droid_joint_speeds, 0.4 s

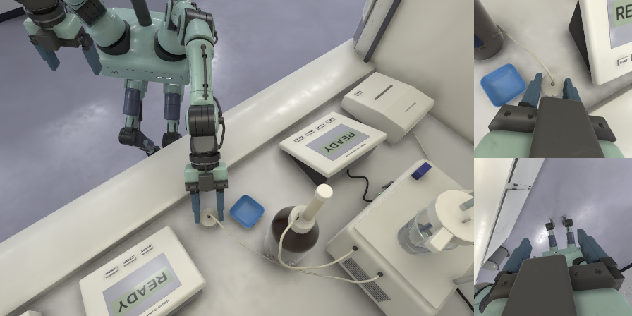R joints -49 35 -14 43 -15 105 31, 363 24 202, 0 0 -100, 0 -100 0, 94. L joints 9 41 -1 44 -18 37 1, 634 384 36, 68 14 -72, 21 -98 0, 44. Torso joints 214. Camera 876 449 709, -52 -2 -85, -11 99 4

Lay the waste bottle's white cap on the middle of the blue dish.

[0.00, 0.00, 0.00, -0.01, 0.00, 0.00, 0.00, 0.00, 0.27, -0.04, 0.18, -0.31, 0.18, 0.30, -0.36, 0.63, 0.000]
